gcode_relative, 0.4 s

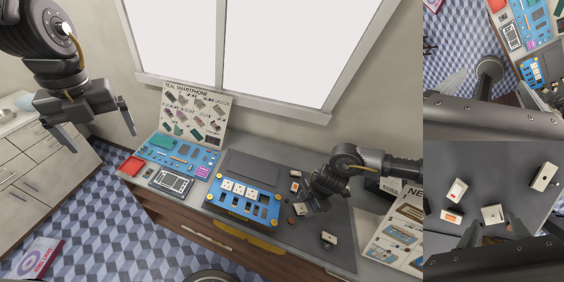R 430 -349 866, 0 0 -100, -99 -15 0, 61. L 380 259 1267, 0 0 -100, 48 -88 0, 110. Base. Camera 130 5 1535, 69 4 -72, 6 -100 0

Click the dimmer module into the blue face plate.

T1 G91 G1 X0.1 Y-0.3 Z-21.1
